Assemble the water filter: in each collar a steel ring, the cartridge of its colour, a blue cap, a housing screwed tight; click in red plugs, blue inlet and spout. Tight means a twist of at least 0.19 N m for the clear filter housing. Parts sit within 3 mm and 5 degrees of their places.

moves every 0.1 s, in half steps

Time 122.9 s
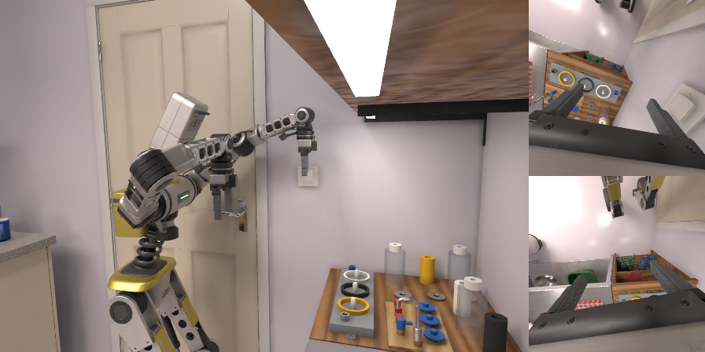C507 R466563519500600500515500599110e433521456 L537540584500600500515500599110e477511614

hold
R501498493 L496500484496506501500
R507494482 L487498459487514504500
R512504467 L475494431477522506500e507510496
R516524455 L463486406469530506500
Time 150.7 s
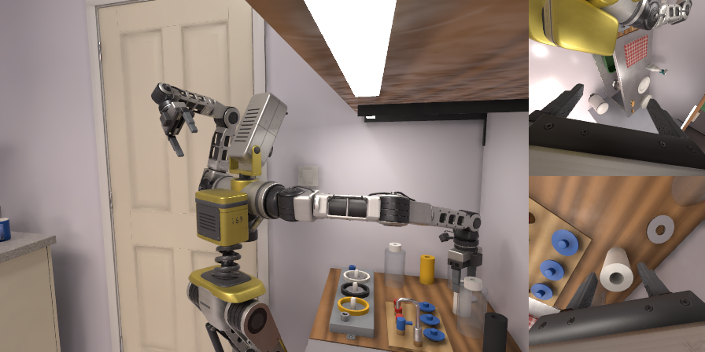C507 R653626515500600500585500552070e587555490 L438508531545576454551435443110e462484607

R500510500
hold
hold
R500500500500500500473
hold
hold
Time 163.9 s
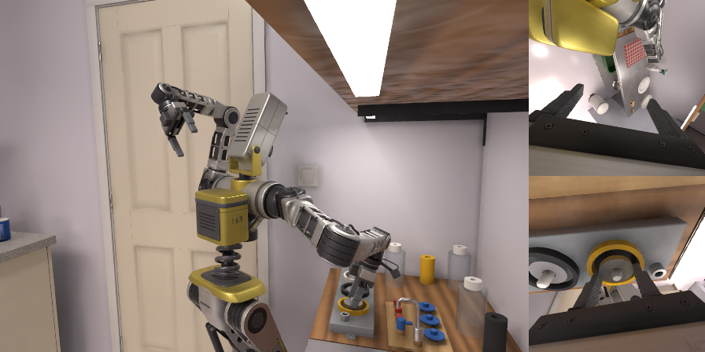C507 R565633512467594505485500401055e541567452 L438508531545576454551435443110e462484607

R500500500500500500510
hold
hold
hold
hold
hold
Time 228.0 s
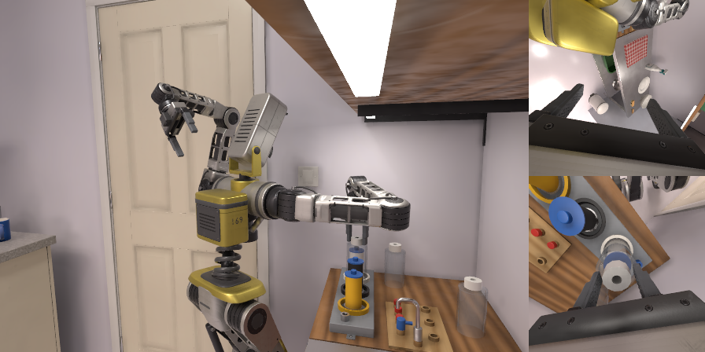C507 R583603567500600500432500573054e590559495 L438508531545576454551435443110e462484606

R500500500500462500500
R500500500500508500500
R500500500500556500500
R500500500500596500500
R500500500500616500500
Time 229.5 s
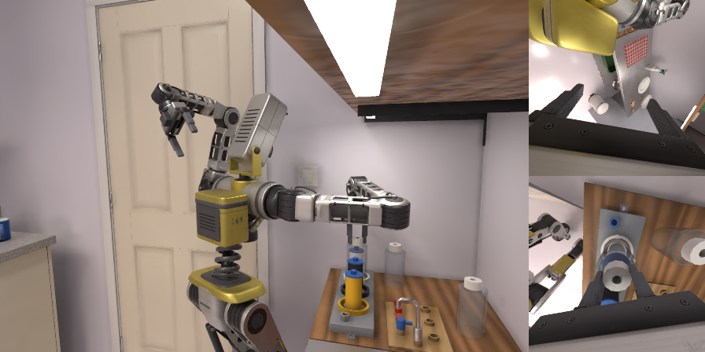C507 R583604567499600499600501499043e590558496 L438508531545576454551435443110e462484606

R500500497501620499500
R499500499501620499500
R499500499501622499500
R499500499501622499500e500494497
R499500499501616499500
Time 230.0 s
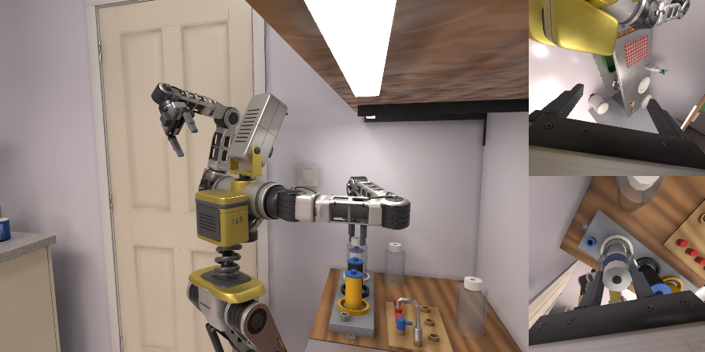C507 R583604567499600500543500410043e590557495 L438508531545576454551435443110e462484606

R499500499501580499500
R499500499500534497500
hold
hold
R499500499500526500500
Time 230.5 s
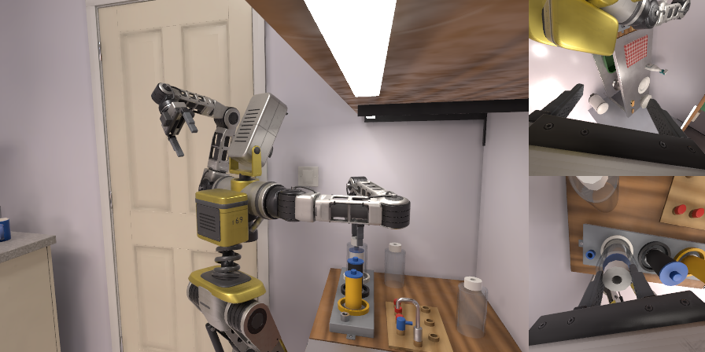C507 R583604567500600500508500400043e589557495 L438508531545576454551435443110e462484606

R499500499500552500500
R499500499500558500500
R499500499500550500500
R499500499500546500500
R497500500500544500500
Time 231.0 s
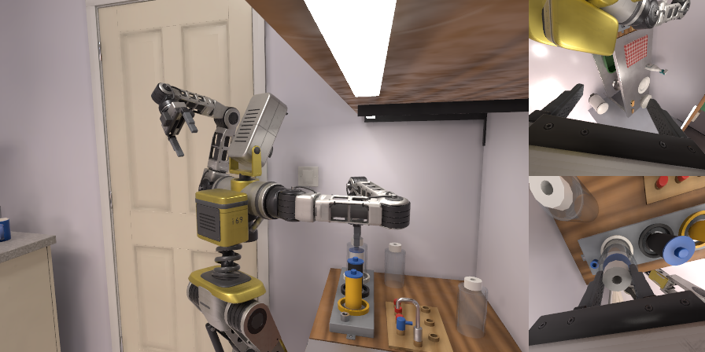C507 R583604567500600500463500407043e589557495 L438508531545576454551435443110e462484606

R499500501500544500500
R499500501500546500500
R500500500500546500500
R500500500500544500500
R500500500500536500500
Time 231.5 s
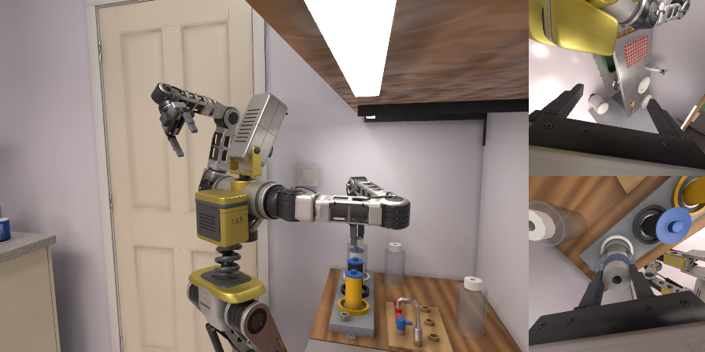C507 R583604567500600500430500428043e589558495 L438508531545576454551435443110e462484606

R499500501500524500500e501494499
R500500500500496500500
hold
R501500499
hold
hold
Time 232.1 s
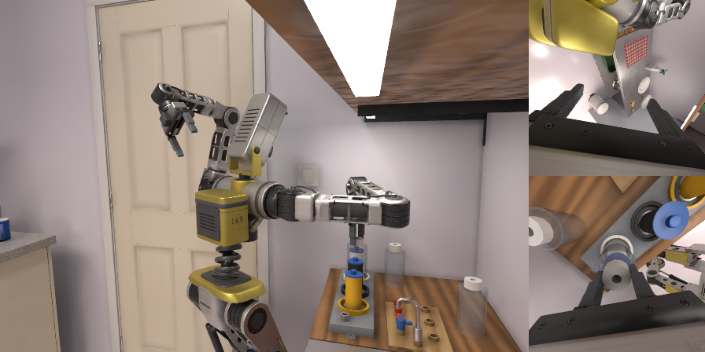C507 R583604567500600500428500431044e590557495 L438508531545576454551435443110e462484606

R501500499500496500511
hold
hold
hold
hold
hold
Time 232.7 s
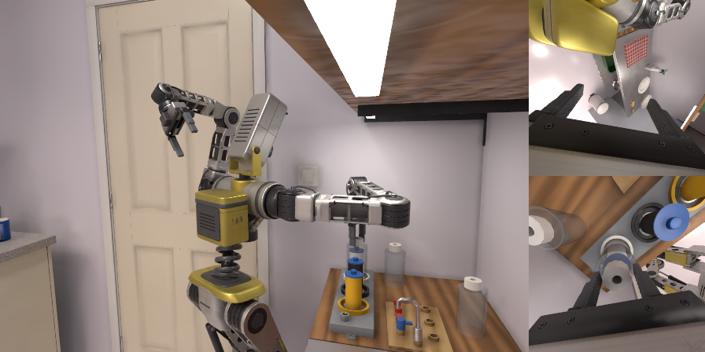C507 R583604567500600500429500430055e589557495 L438508531545576454551435443110e462484606

R500478500
R504458499
R517448494
R534452488
R558464481
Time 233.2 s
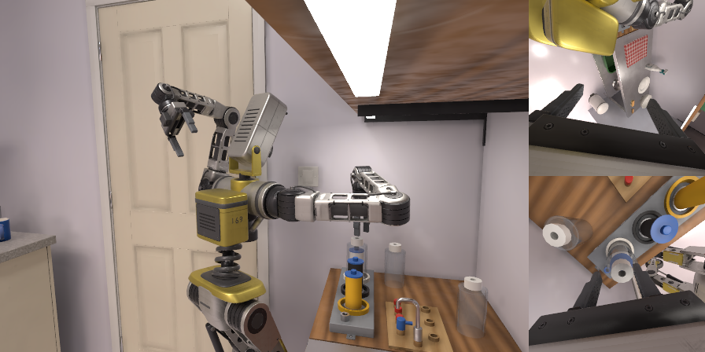C507 R587594565500600500429500430055e589554495 L438508531545576454551435443110e462484606

R573478476
R570488476
R555494481
R531498488
hold
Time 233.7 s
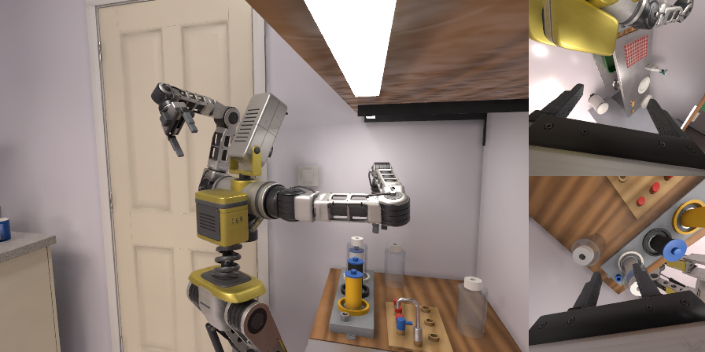C507 R602591561499600500429500430055e588554492 L438508531545576454551435443110e462484606

hold
hold
B499500496
B497500483
B494500465
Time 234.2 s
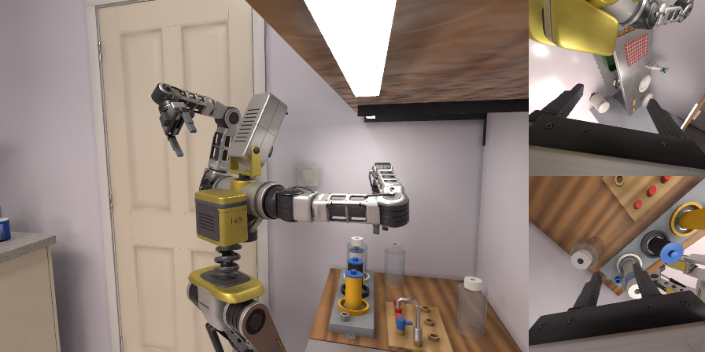C507 R602591556500600500427500432055e587554490 L437508532544576452549435441110e463484606

R500498497 B491500449
B490501439
B489501435
R500500500 B489501437
B491500445
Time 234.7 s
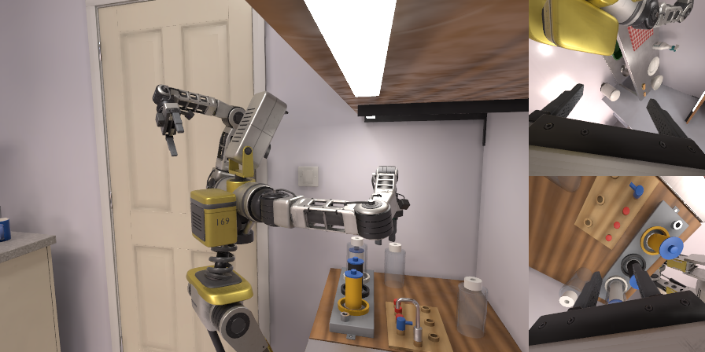C507 R594590524500600500413500450055e566554464 L428508537532576444535435432110e470484604

L500500500 B493500458
B496500476
R500500503
R501500504
R500500503500500500500
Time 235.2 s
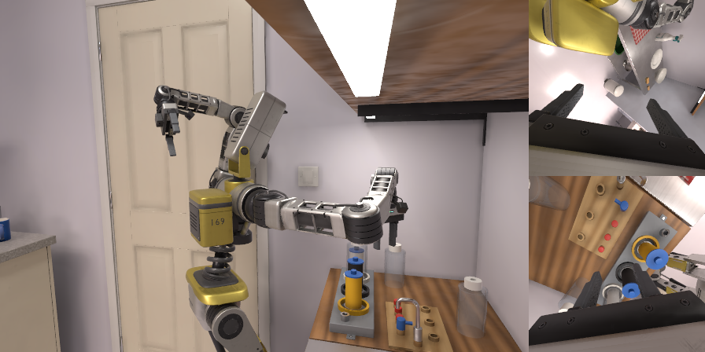C507 R591590516500600500411500455055e556554455 L426508540529576442530435430110e472484603

R500500500
hold
hold
hold
R509492517500492500510
R520484537500484500500
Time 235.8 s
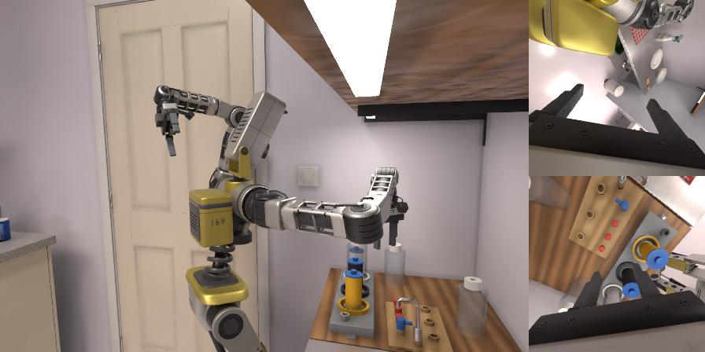C507 R591590517500600500411500453065e557554457 L426508539529576442530435430110e472484603

R535488559500472500500
R543498576500460500500
R548506586500450500500
R551508588500442500500
R551512588500438500500
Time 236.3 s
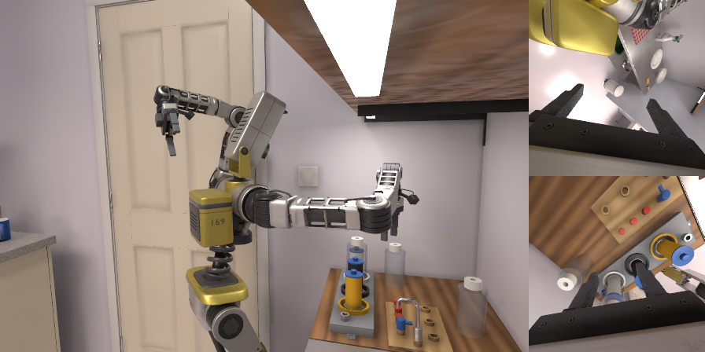C507 R602589537499600500436499423065e570553476 L426508539529576442530435430110e472484603

R551514588500436497500
R551516588500436497500
R551518588501440499500
R549522584501448499500
R545526577501456499500
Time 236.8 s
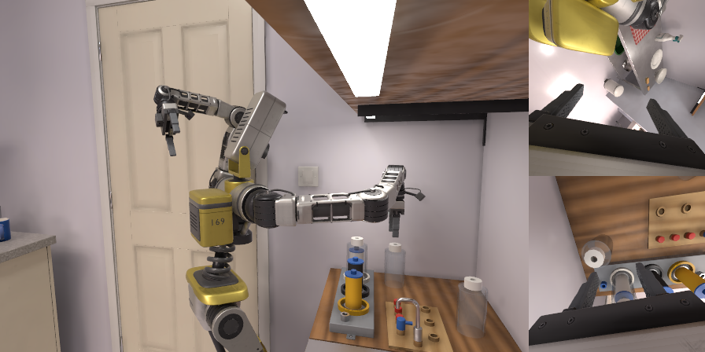C507 R615594561499600500485500401065e576553502 L426508539529576442530435430110e472484603

R535530556501468499500
R523532536501480499500
R512522517
hold
R501500499499500499500
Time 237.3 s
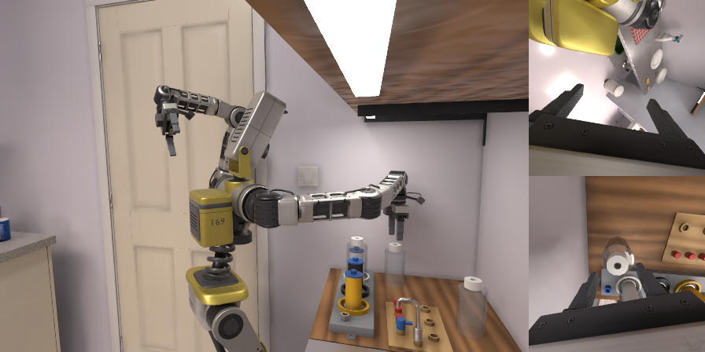C507 R620600570500600500502500400065e576555514 L426508539529576442530435430110e472484603

hold
hold
R500524500
R500550500
R499560499
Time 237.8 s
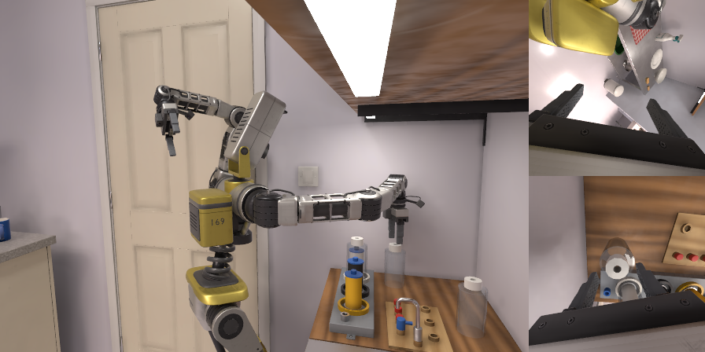C507 R620605570500600499502499400065e576557514 L426508539529576442530435430110e472484603

R499548499
R500528500
hold
hold
R500500500501500501471
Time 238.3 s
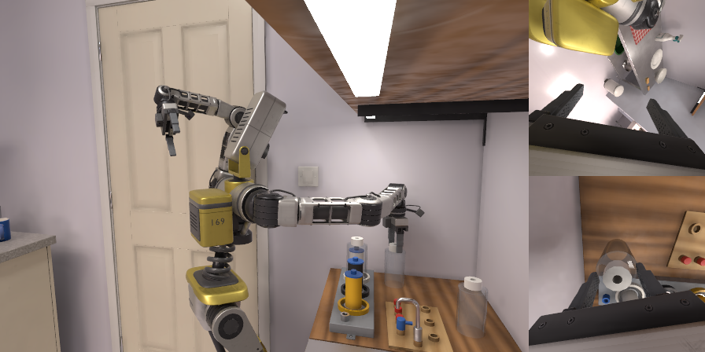C507 R620611570500600499502499400065e576560513 L426508539529576442530435430110e472484603

hold
hold
hold
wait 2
R499476499500494500500
R496448496500488500500
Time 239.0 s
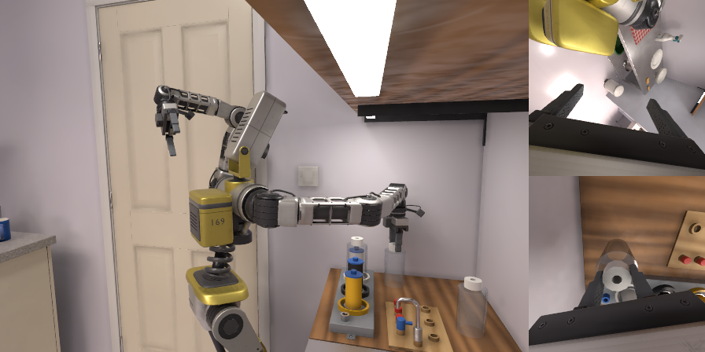C507 R620610570499600500504500400044e576560513 L426508539529576442531435430110e472484603

R487418487501478499500
R476406476500466500500
R463406461500454500500
R453414451500448500500
R443424441500442500500e486450420
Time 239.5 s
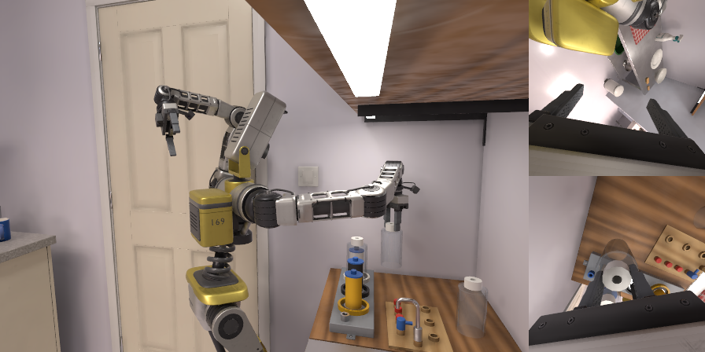C507 R614590563500600500532500405044e576550502 L426508539528576442530435430110e472484603

R437432436500438500500e479442415
R433440432500436500500e473450415
R430448429499434501500e466462414
R427456426499432501500e461466417
R425460425499432501500e458476420
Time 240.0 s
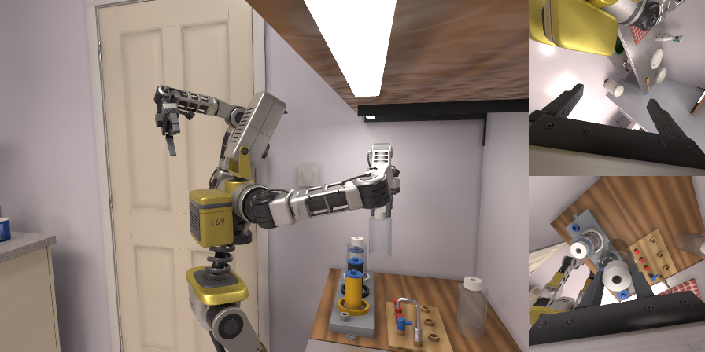C507 R595572543501600500583500444044e569538479 L426508539528576442531435430110e472484603

R425462425499434501500e454484421
R424466423499436501500e452494426
R424472423500440503500
R425478422501444501500
R431490427500454500500
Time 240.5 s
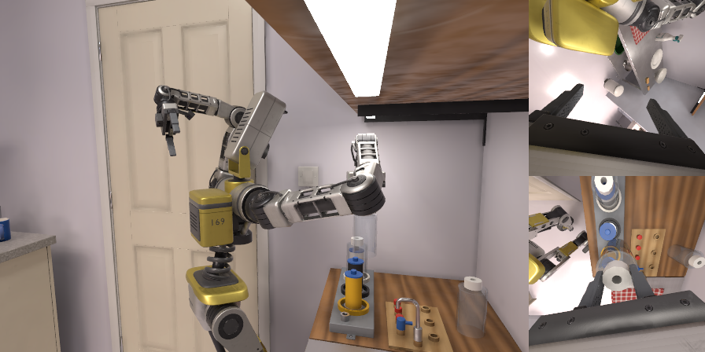C507 R576564522500600500600500498044e556539459 L426508539528576442530435430110e472484603

R438504437499464501500
R456524457499474501500
R476536476499482501500
R490526490
R497510497501498501500
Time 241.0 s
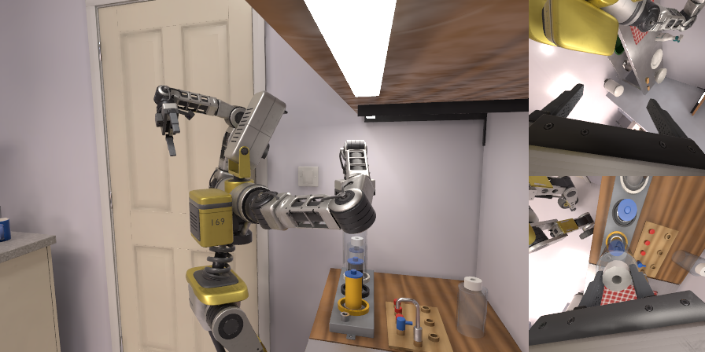C507 R566569512500600500598500519044e548545449 L426508539528576442530435430110e472484603

hold
hold
R500512500499500499500
R499528501
R499538501
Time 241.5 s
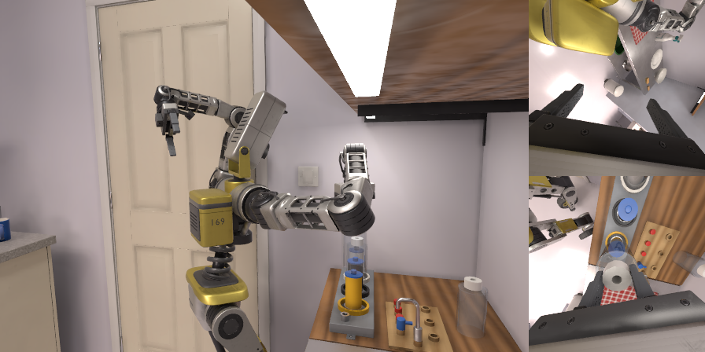C507 R566573512500600500598500520044e548547448 L426508539529576442530435430110e472484603

R500544500
R500554500
R500566500
R500572500
R500572500
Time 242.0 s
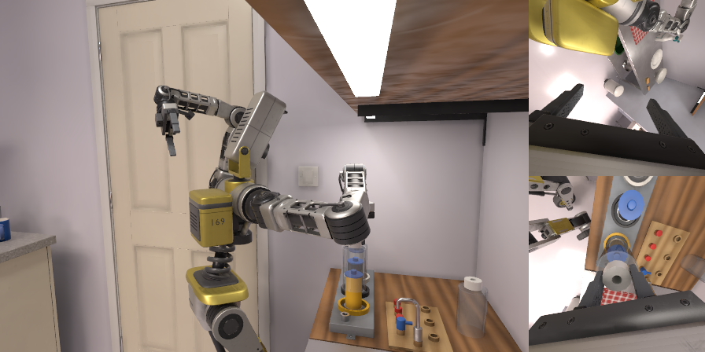C507 R566589512500600500598500519044e544552445 L426508539529576442530435430110e472484603

R500560500
R500546500
R500534500
R500526500
R500514500
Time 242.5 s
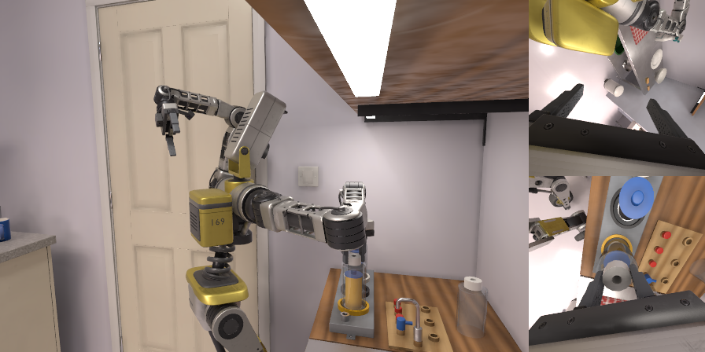C507 R566601512500600500598500519044e543554444 L426508539529576442530435430110e472484603

hold
hold
R499502499500512500500
R499502499500532500500
R499502499500566500500
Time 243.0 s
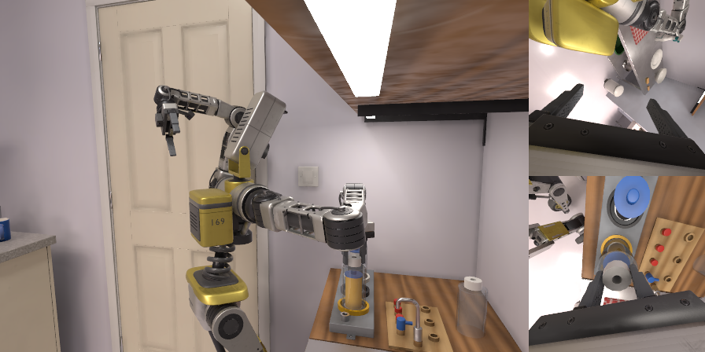C507 R566601512500600500600500509044e543554444 L426508540529576442530435430110e472484603

R499502499501596501500
R499502499501612501500
R497502500501614501500
R497502500501614501500
R497502500503616500500e497494497 Le501500501
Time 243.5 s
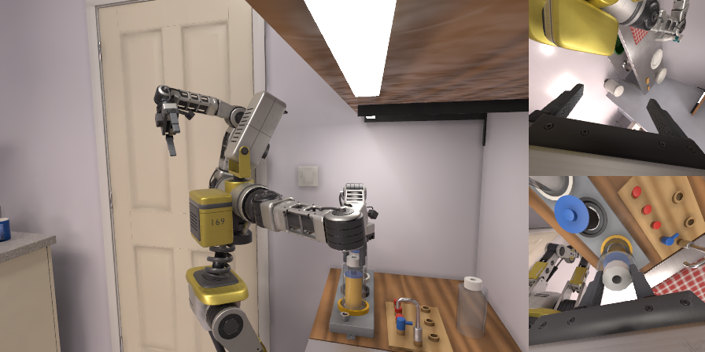C507 R566602512500600500572500431044e543555444 L426508539529576442530435430110e472484603

R497502500503616500500
R497502500501616499500
R497502500501614501500
R497502500503614500500
R497502500503616500500
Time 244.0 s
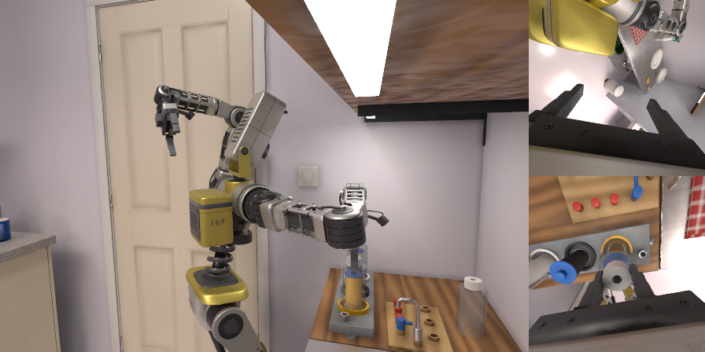C507 R566602512500600499466499406044e543554444 L426508539529576442530435430110e472484603

R497502500503616500500
R499502501501614499500
R499502501501612499500
R499502501501596499500
R499502501501576499500
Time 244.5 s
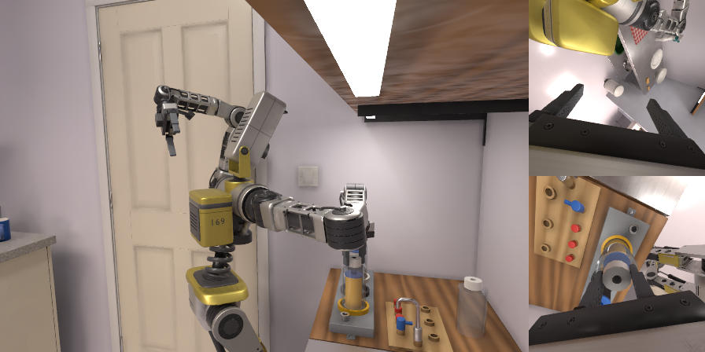C507 R566602512499600499403499477044e543554444 L426508539529576442530435430110e472484603

R499502501501544499500
hold
hold
hold
R500498500500500500500
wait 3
R500500500500500500511
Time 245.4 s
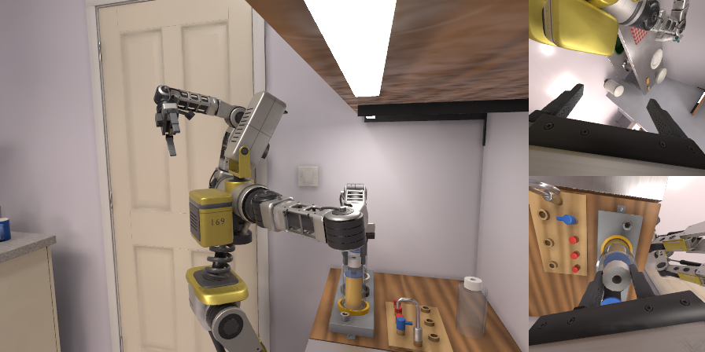C507 R566602512499600499400499496044e543554444 L426508539529576442530435430110e472484603

hold
hold
hold
R500500500501482499500
R499502501501436499500
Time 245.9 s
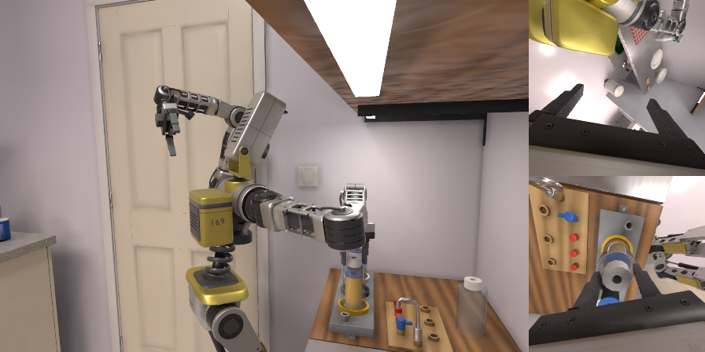C507 R566602512500600500401500485055e543554444 L426508539529576442530435430110e472484603

R499502501500398500500
R499502501500386500500
R500500500500388500500
R500500500500388500500
R500500500500388500500
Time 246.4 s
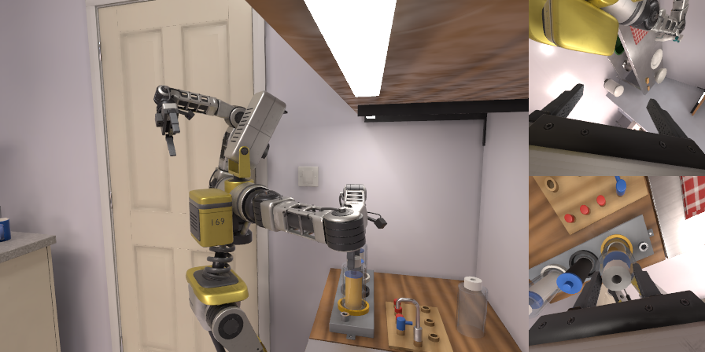C507 R566602512500600500453500412055e543555444 L426508539529576442530435430110e472484603

R500500500500388500500
R500500500500388500500
R500500500500388500500
R500500500500388500500
R500500500500388500500
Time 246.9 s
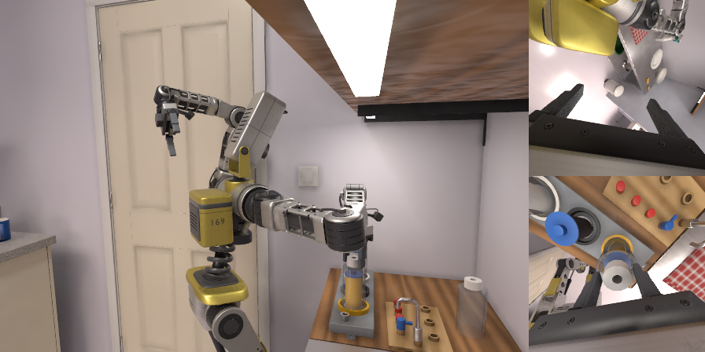C507 R566602512499600500560500420055e543555444 L426508539529576442530435430110e472484603

R500500500500388500500
R500500500501388499500
R500500500500388500500e499494499
R500500500500388500500
R500500500500388500500
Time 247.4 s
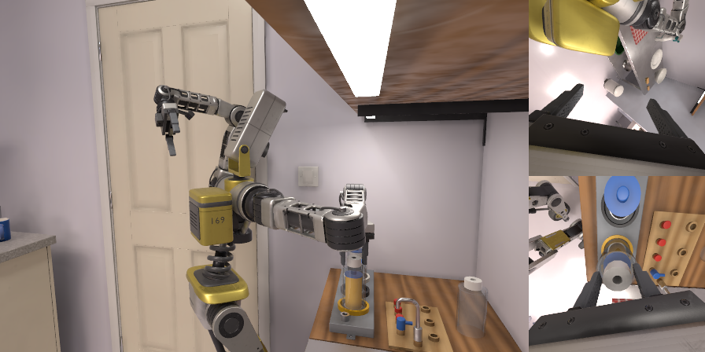C507 R566602512500600500600500510055e543555444 L426508539529576442531435430110e472483603

R500502500500388500500
R500500500500388500500
R500500500500388500500
R500500500500388500500
R500500500500388500500
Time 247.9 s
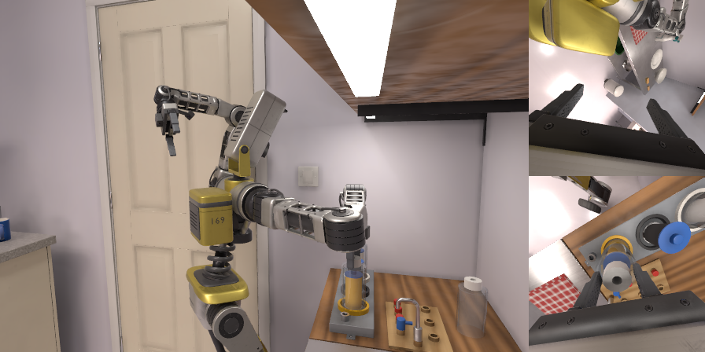C507 R566602512500600500543500590055e543555444 L426508539529576442531435430110e472483603

R500500500500388500500
R500500500500388500500
R500500500499396499500
R500500500499412499500
R500500500500436500500
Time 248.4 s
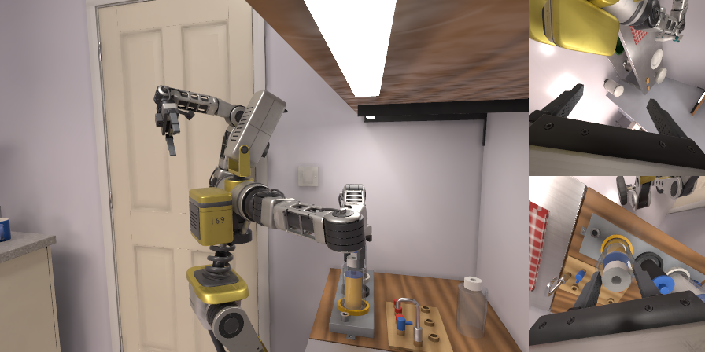C507 R566602512500600500455500589055e543555444 L426508539529576442530435430110e472483603

R500500500500466500500
hold
hold
R500500500500514500481
R500500500500534500500
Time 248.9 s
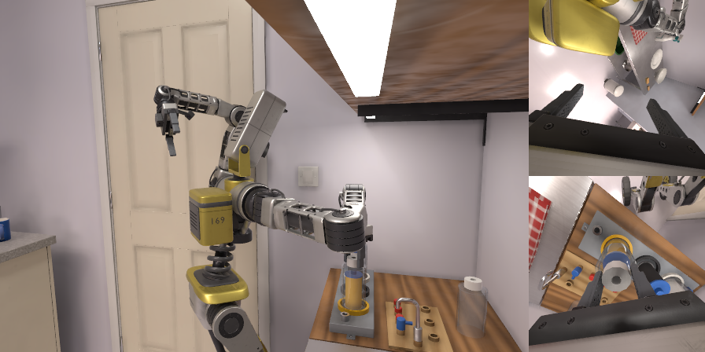C507 R566602512501600500453500588044e543555444 L426508539529576442530435430110e472483603

R500500500500568500500
R499500501501600501500
R499500501501616501500
R499500501501620501500
R499500501503622500500
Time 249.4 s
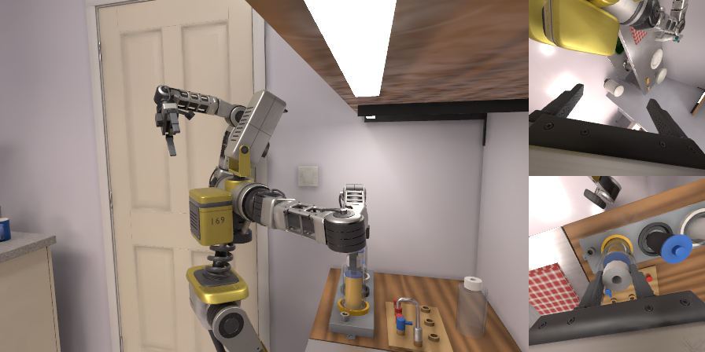C507 R566602512500600499544501590044e543556444 L426508539529576442531435430110e472483603

R500500500503622500500
R500500500503620500500
R500500500501620499500
R499500501501620499500
R500500500501620499500
